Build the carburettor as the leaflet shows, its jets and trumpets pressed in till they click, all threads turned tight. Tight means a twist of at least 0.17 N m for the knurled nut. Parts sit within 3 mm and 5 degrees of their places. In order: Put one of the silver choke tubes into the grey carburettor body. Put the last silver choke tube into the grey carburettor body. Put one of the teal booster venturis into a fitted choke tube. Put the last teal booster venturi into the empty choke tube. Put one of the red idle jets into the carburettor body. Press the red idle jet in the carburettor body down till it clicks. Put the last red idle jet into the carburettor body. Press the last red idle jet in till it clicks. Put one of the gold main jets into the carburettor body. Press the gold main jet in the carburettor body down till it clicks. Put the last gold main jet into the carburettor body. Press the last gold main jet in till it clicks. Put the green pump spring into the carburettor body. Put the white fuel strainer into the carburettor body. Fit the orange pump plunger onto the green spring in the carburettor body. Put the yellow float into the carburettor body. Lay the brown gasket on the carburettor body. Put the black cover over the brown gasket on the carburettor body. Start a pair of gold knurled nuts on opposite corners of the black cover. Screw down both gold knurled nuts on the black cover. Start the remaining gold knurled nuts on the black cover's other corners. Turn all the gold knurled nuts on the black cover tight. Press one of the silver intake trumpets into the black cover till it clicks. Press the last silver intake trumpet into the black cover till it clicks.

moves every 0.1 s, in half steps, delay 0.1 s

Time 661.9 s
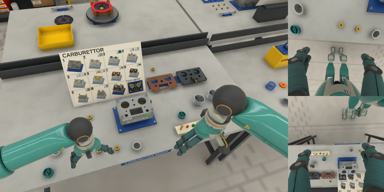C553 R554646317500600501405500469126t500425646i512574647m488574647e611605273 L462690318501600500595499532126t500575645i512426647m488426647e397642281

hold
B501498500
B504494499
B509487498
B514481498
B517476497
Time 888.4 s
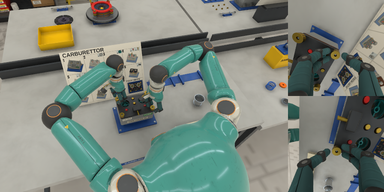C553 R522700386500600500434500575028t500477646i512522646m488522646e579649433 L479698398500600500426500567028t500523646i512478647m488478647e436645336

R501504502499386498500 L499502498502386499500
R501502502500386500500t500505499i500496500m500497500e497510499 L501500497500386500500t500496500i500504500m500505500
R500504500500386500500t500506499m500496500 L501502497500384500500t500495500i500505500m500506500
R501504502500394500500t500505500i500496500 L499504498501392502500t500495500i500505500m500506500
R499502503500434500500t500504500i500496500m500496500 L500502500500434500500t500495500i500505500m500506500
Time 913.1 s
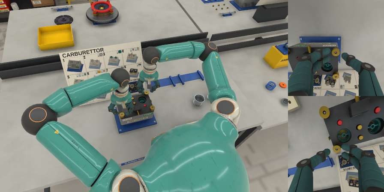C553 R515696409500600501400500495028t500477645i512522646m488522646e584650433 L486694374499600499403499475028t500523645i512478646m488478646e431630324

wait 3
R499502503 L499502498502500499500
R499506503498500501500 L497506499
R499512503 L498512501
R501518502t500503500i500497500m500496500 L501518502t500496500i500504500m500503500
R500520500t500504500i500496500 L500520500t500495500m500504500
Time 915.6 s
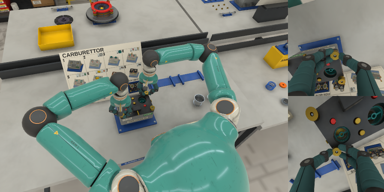C553 R515701409500600500402500522012t500485644i512513645m488515646e585652434 L485699375500600500400500501011t500514645i512486646m488486646e430634324

Rt500523488i500485493m500481491
Rt500525486i500483492m500479490
hold
R501498502500502500500t500526486i500482492m500478490
R500498500500512500500t500527485i500481491m500477489
R498498501500522500500
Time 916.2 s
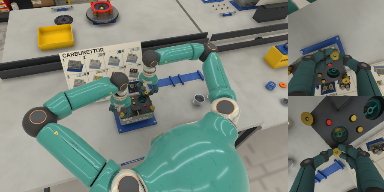C553 R515701409500600500405500532011t500485644i512512645m488514646e585651433 L485700375500600500401500511011t500514645i512486646m488486646e430635324

R498498501498528501500m500476489
R501498502499526503500
R501498502501516502500
hold
hold
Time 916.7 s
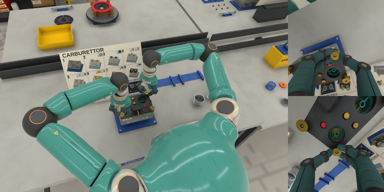C553 R515701409499600500413500549011t500485644i512512645m488515646e585651433 L485700375500600500401500511011t500514645i512486646m488486646e430635324

R500498500t500521490i500486494m500481492 L500498500t500480490i500516493m500514494
Rt500507497i500495498m500493498 Lt500493497i500506498m500505498
R498498501500502500500t500499500i500501500m500501500 Lt500501500i500499500m500499500
Rt500498500i500502500m500502500 Lt500502500i500498500m500498500
Rt500498500i500504500m500503500 L499500498t500503500i500497500m500497500
R502496499t500501500i500500499m500499500 L498496496t500499500i500501500m500500499
R509472501500502500500t500497500i500505500m500504500 L496476491t500504500i500496500m500495500
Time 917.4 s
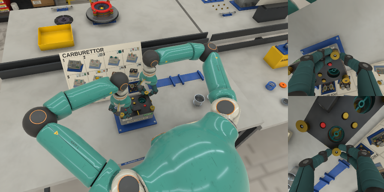C553 R515700409499600500413499550017t500482645i512515645m488518647e585651433 L485699375500600500401500511018t500518645i512482646m488483646e429634324

R521450504500506500500t500486500i500517501m500513500 L489456479t500513500i500488500m500485500
R558454509500516500500t500477501i500527501m500522500 L474464446t500521500i500480500m500477500
R595474515499526498500i500521501 L461488414m500483500
R614490520499538498500i500511500e625474479 L455510400m500492500e458500398
R617496521499546498500e635470465 L456526402e467504397
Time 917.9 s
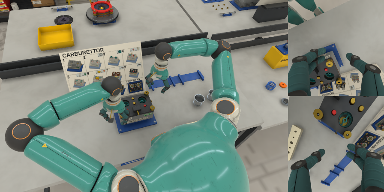C553 R531691412499600500422500563059t500461646i512538647m488537647e598646432 L479693360500600500401500512056t500536645i512465647m488463646e424631312

R619502521499552498500e635472449 L463536416
R619508523499556498500e634468430 L472540436
R618510523499558498500e629460413 L482538460
R617512521499558498500 L492530480
R617514521500556500500 L498516494
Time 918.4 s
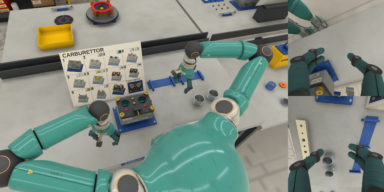C553 R567693418500600500469500595063t500459646i512540647m488539647e641634409 L470703342500600500401500512059t500538645i512463646m488462646e417635290

R617518521500552500500
R615522522499548498500
R615526522499542498500
R611532524500534500500e530476410
R606538522500526500500e521486429
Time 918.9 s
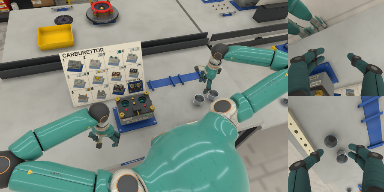C553 R596699423500600499509501600063t500459646i512540647m488539647e655625384 L470704342500600500401500512059t500538645i512463646m488462646e417636290

R589544518502518499500e512490454
R568546513502514499500e505494476
R542540509499508498500
R519532503499502498500
R505518502
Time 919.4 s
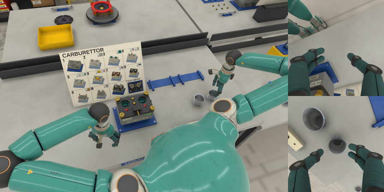C553 R616710426500600499523501597063t500459646i512540647m488539647e658622373 L470704342500600500401500512059t500538645i512463646m488462646e417635290

R503508501
hold
hold
hold
R497500499500502500500
hold
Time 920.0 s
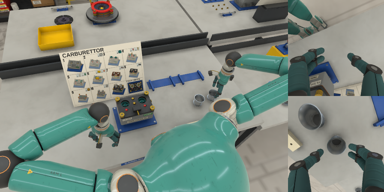C553 R616712426500600500523500597063t500459646i512540647m488539647e658622373 L470704342500600500401500512059t500538645i512463646m488462646e417635290

R500500500
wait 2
R496512502
R493524503
R494534502
R498538501t500504500i500496500m500496500
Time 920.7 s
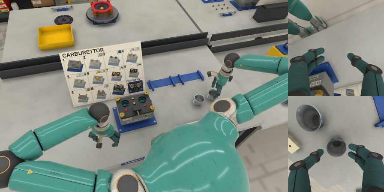C553 R615715427500600500524500597063t500459646i512540647m488539647e657623376 L470704342500600500401500512059t500538645i512463646m488462646e417635290

R499536498t500505500i500495500m500495500
R499532498t500505500i500495500m500495500
R498524501501500502500t500505500i500495500m500495500
R501516502t500505500i500495500m500495500
R500508500t500505500i500495500m500495500
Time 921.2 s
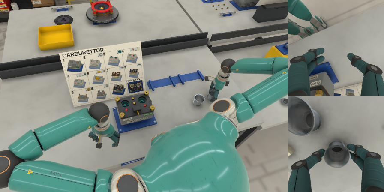C553 R615724427500600500524500597053t500464646i512535647m488534647e656624381 L470704342500600500401500512059t500538645i512463646m488462646e417635290

R500504500t500506500i500495500m500495500
Rt500506500i500495500m500495500
Rt500506500i500495500m500495500
Rt500503500i500495500m500499500
Rt500500499i500495500
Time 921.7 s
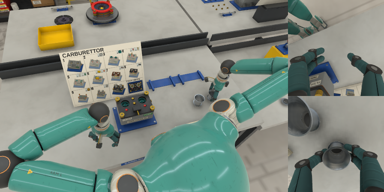C553 R615725427500600500524500597038t500472646i512527647m488528647e656624381 L470704342500600500401500512059t500538645i512463646m488462646e417635290

Rt500505498i500497499m500496499
Rt500513497i500493498m500490498
R500494500t500515496i500492497m500489497
R495470498i500491497
R488442496500498500500i500490497m500489497e509498470
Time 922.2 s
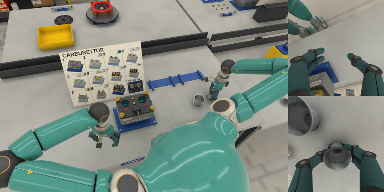C553 R615724427500600500524500597035t500474645i512526647m488528647e656624381 L470704342500600500401500512059t500538645i512463646m488462646e417635290

R466424490500492500500m500488497
R441416483500488500500t500514496i500489497
R422420478502484499500t500516495i500488497m500486496
R407430473500478500500t500517494i500486496m500485496
R400442472500472500500
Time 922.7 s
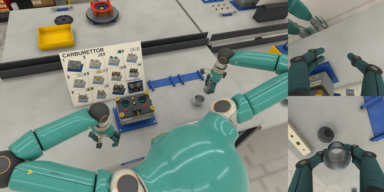C553 R600703423500600501513499599035t500475645i512526646m488528647e657623377 L470704342500600500401500512059t500538645i512463646m488462646e417636290

R396450473500466500500
R391456471500464500500
R389462472501462502500
R388468470501460502500
R387472471503460501500e390542616
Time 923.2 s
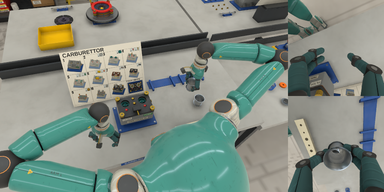C553 R569690415499600501479499598035t500475645i512526646m488528647e646631402 L470704342500600500401500512059t500538645i512463646m488462646e417636290

R384478470502462499500
R382482470500462500500
R383488468501466502500
R383494468501470502500e356518544
R383506468500474500500e362510526
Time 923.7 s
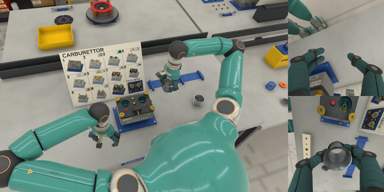C553 R537685407499600502447498585035t500475645i512526646m488528647e610641429 L470704342500600500401500512059t500538645i512463646m488462646e417635290

R386516469500480500500e369514512
R403530473501486502500
R426540478501490502500
R458540487501494502500
R483534494
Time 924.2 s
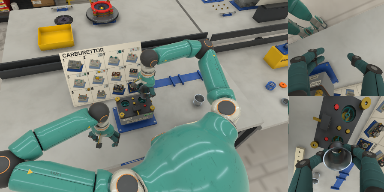C553 R511692400499600502435498576035t500475645i512526646m488528647e578646432 L470704342500600500401500511059t500538645i512463646m488462646e417636290

R495520498 L500500500
hold
hold
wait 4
R500502500
R498504501
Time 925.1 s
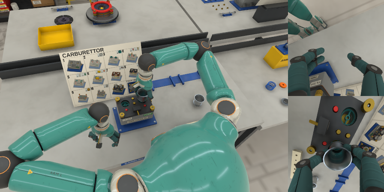C553 R510696400498600503434497575035t500475645i512526646m488528647e575649432 L470704342500600500401500511059t500538645i512463646m488462646e417636290

R498506501499498498500
R498506501
R500506500
R500508500
R500508500
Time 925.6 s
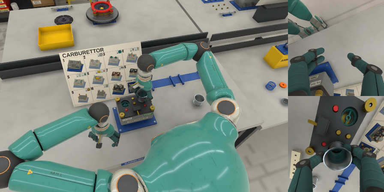C553 R509697400499600502434498575035t500475645i512526646m488528647e575650432 L470704342500600500401500512059t500538645i512463646m488462646e417636290

R500508500
R500508500
R500508500
hold
R500502500
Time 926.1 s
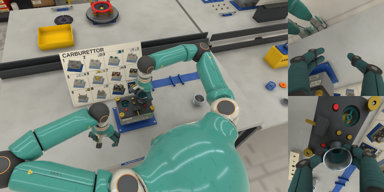C553 R509700400499600502434498575033t500476645i512525646m488526646e575651432 L470704342500600500401500512059t500538645i512463646m488462646e417636290

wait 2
Rt500522492i500484496m500483495
Rt500534484i500475491m500473490
Rt500538480i500471488m500469488
R500502500t500538480i500470488
R500506500
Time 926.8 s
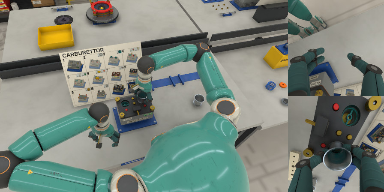C553 R509700400499600502434498575033t500476644i512525646m488527646e575651433 L470704342500600500401500512059t500538645i512463646m488462646e417636290

R500512500
R500518500
R498524501
R499528503
R501532502
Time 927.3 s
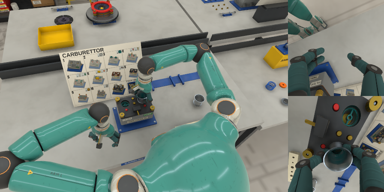C553 R509701399498600503434497575033t500476644i512525646m488527646e575652433 L470704342500600500401500512059t500538645i512463646m488462646e417636290

hold
hold
hold
R499510503497502497500
R501498502496502495500t500528488i500479493m500476493
R501494502t500510497i500492498m500491498
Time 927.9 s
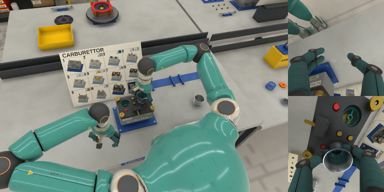C553 R509701399498600502434497575031t500477644i512524645m488527646e575652433 L470704342500600500401500512059t500538645i512463646m488462646e417636290

R501494502t500500499i500500499m500499500
R501494502t500499499i500501499m500501499
R501494502t500499499i500502499m500502499
R500492500t500498500i500502500m500503500
R500492500t500488501i500512501m500512501
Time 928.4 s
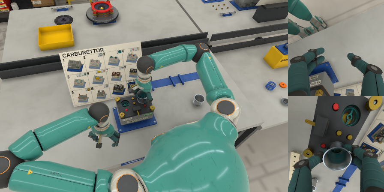C553 R509700400500600501434499575038t500473644i512527645m488529646e575651433 L470704342500600500401500512059t500538645i512463646m488462646e417636290

R500492500t500484501i500514501
R500488500t500489501i500510501m500507500
R500464500t500496500
R507440501
R540434508500508500500e539458499
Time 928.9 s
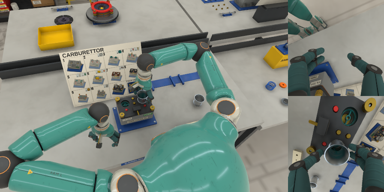C553 R509695400500600501434499575064t500459645i512540647m488539647e574649432 L470704342500600500401500512059t500538645i512463646m488462646e417636290

R578446516500516500500e579464502
R604472522498526501500e612476500
R618500525497536499500e633488491
R621514526497542499500e644490478
R620522524497546499500e649488459
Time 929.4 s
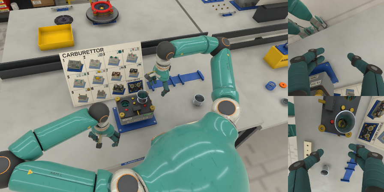C553 R531684404499600501450499587063t500459645i512540647m488539647e598641431 L470704342500600500401500512059t500538645i512463646m488462646e417636290

R620528524497546499500e652484438
R618532525499544498500e645474417
R616536524499542498500
R613542523497538499500
R611548524497530499500
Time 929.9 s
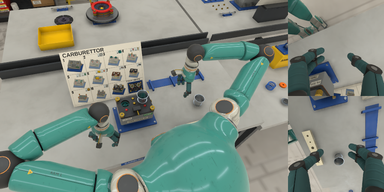C553 R564692410500600499490501600063t500459645i512540647m488539647e639635411 L470704342500600500401500512059t500538645i512463646m488462646e417636290

R606554522499522498500
R589558518500516500500e539472415
R569556515500512500500
R541546509
R519534505
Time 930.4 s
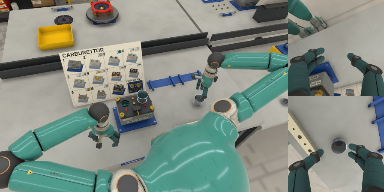C553 R591707415499600498511502599063t500459645i512540647m488539647e654625385 L470704342500600500401500512059t500538645i512463646m488462646e417635290

R505520502500502500500
R503508501
hold
R500500500
hold
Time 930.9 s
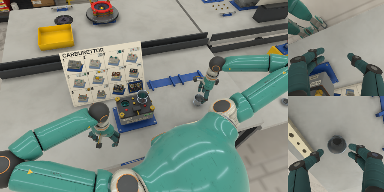C553 R594712416500600498512502599063t500459645i512540647m488539647e654624385 L470704342500600500401500512059t500538645i512463646m488462646e417635290

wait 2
R494512500502500499500
R488524503504500498500
R490534502
R496538502t500504500i500496500m500496500
R500536500t500505500i500495500m500495500
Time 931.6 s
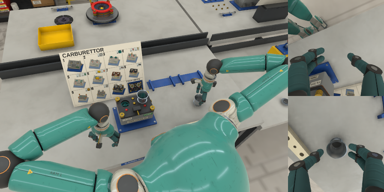C553 R592716416500600500512500599063t500459645i512540647m488539647e653626389 L470704342500600500401500512059t500538645i512463646m488462646e417635290

R500534500t500505500i500495500m500495500
R500526500t500505500i500495500m500495500
R500518500t500505500i500495500m500495500
R500510500t500505500i500495500m500495500
Rt500505500i500495500m500495500
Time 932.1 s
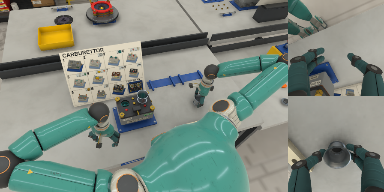C553 R592725416500600500512500599050t500466645i512533647m488533647e651628393 L470704342500600500401500512059t500538645i512463646m488462646e417635290

Rt500505500i500495500m500495500
Rt500505500i500494500m500495500
Rt500505500i500494500m500495500
Rt500499500i500494500m500499500
Rt500504499i500497499m500497499
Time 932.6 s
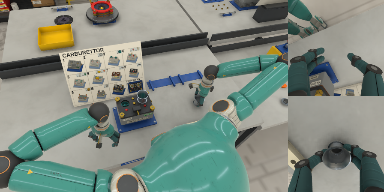C553 R592725416501600500512500599038t500472646i512526647m488528647e651628394 L470704342500600500401500512059t500538645i512463646m488462646e417635290

Rt500511497i500493498m500492498
R498496501t500515496i500492497m500490497
R498472501t500513496i500491497
R493444499i500490497m500489497
R478422494t500513496i500489497
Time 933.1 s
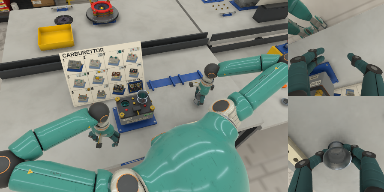C553 R592721417500600500513500599035t500474645i512526647m488527647e651627392 L470704342500600500401500512059t500538645i512463646m488462646e417636290

R459410491502500499500m500488497e504508498
R440410486t500515495i500487496m500486496e491520530
R423416482t500517495i500486496m500485496
R413426482
R406436480500500500500
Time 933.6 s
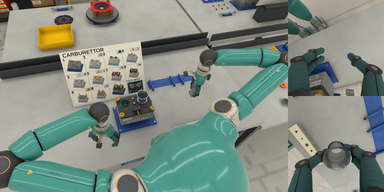C553 R576697413500600501512499599035t500474645i512525647m488527647e650629396 L470704342500600500401500512059t500538645i512463646m488462646e417636290

R400444478
R395450476503500501500e382532602
R392456475e364520586
R390462474e357512567
R390472474e357506547
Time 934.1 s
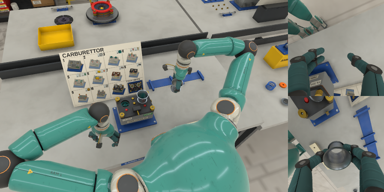C553 R547683407500600502513498599035t500474645i512525647m488527647e621638424 L470704342500600500401500512059t500538645i512463646m488462646e417635290

R387476473e361498529
R387484473503498501500e366488511
R387492471e377476496
R385500471e383484487
R387508473e388494481
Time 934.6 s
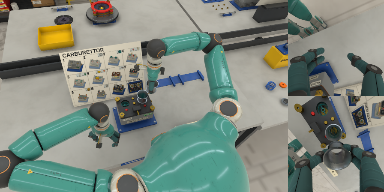C553 R515678399501600503512497599035t500474645i512525647m488527647e583636431 L470704342500600500401500512059t500538645i512463646m488462646e417635290

R392528475
R400542476
R423556482
R450562488
R474554495
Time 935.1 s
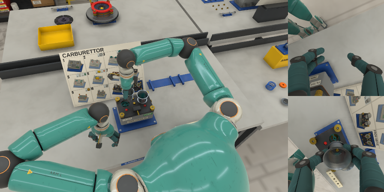C553 R489690393501600503512497599035t500474645i512525647m488527647e554641425 L470704342500600500401500512059t500538645i512463646m488462646e417635290

R491538499
R498520501
hold
R500500500
hold
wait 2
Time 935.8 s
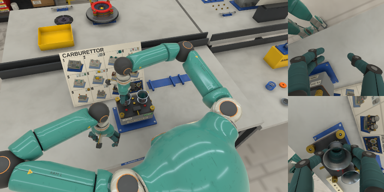C553 R487696393500600503512497599035t500474645i512525647m488527647e553644425 L470704342500600500401500512059t500538645i512463646m488462646e417635290

hold
R500502500499500498500
R498504501498500496500
R498506501498502496500
R498506501
R500506500499500498500
R500506500
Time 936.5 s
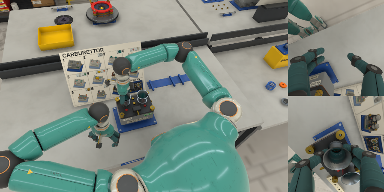C553 R487697394502600502513498599035t500474645i512525647m488527647e552645424 L470704342500600500401500511059t500538645i512463646m488462646e417636290

R500508500
R500508500
R500508500
R500508500
R500506500
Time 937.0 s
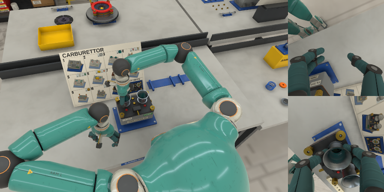C553 R487699394503600502512498599035t500474645i512525647m488527647e552646424 L470704342500600500401500512059t500538645i512463646m488462646e417635290

hold
hold
Rt500526489i500478492m500477492
Rt500536482i500470487m500468487
Rt500537481i500469487
R500502500m500468487
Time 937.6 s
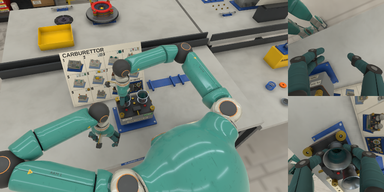C553 R487700394503600502512498599033t500475644i512525646m488526646e552646425 L470704342500600500401500512059t500538645i512463646m488462646e417636290

R500506500
R500512500
R500518500
R500522500
R500528500
R500532500
